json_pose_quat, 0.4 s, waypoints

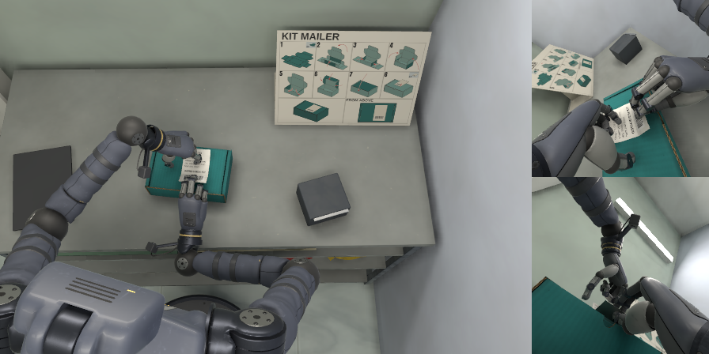R 485 -4 89, 94 2 -34, 34 1 94, 0, tips 15 41 124, 24 53 125, 6 54 125, -10 43 56, -22 42 51. L 538 27 86, 0 5 -100, -24 97 5, 36, tips 15 -11 124, 15 -80 124, 6 -44 75, -10 -41 66, -21 -39 60. Base. Camera 40 -238 1314, 36 2 -93, 9 -100 1
{"right": {"position": [0.485, -0.004, 0.089], "rotation": [0.403, 0.573, 0.586, 0.407], "gripper": 0.000, "thumb": [0.015, 0.041, 0.124], "index": [0.024, 0.053, 0.125], "middle": [0.006, 0.054, 0.125], "ring": [-0.010, 0.043, 0.056], "little": [-0.022, 0.042, 0.051]}, "left": {"position": [0.538, 0.027, 0.086], "rotation": [0.001, -0.123, 0.992, 0.026], "gripper": 0.036, "thumb": [0.015, -0.011, 0.124], "index": [0.015, -0.080, 0.124], "middle": [0.006, -0.044, 0.075], "ring": [-0.010, -0.041, 0.066], "little": [-0.021, -0.039, 0.060]}, "base": [0.000, 0.000, 0.000]}

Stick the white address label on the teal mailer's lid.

{"right": {"position": [0.487, -0.004, 0.092], "rotation": [0.403, 0.573, 0.586, 0.408], "gripper": 0.003, "thumb": [0.015, 0.038, 0.124], "index": [0.024, 0.056, 0.125], "middle": [0.006, 0.057, 0.125], "little": [-0.021, 0.042, 0.051]}, "left": {"position": [0.538, 0.030, 0.072], "rotation": [-0.005, -0.124, 0.991, 0.043], "gripper": 0.039, "thumb": [0.015, -0.010, 0.124], "index": [0.015, -0.087, 0.126], "little": [-0.021, -0.038, 0.060]}}
